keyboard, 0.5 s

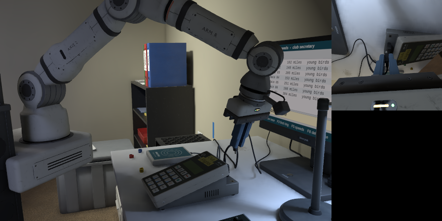R 180 211 686, -18 94 28, -85 -1 -52, 10. Camera 351, 0 18 98, 100 2 0

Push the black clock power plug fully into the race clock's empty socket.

> a5 f36 s12 i4 j2 x10
